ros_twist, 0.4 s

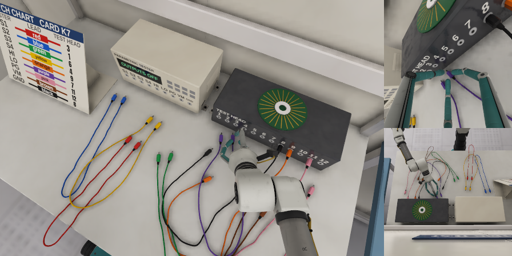R 720 -280 40, 68 29 -68, -62 -27 -74, 21, tips 0 -17 198, 15 9 198, -14 8 198. Base. Camera 386 -288 724, 40 21 -89, 47 -88 0

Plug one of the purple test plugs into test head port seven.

twist: {linear: {x: 0.005, y: 0.006, z: -0.046}, angular: {x: 0.00, y: 0.00, z: 0.00}}
gripper: {position: 0.024}
thumb: {thumb_x: 0.000, thumb_y: -0.013, thumb_z: 0.007}
index: {index_x: 0.015, index_y: 0.010, index_z: 0.007}
middle: {middle_x: -0.018, middle_y: 0.009, middle_z: 0.007}
cmd_vel: {linear: {x: 0.000, y: 0.000}, angular: {z: 0.000}}
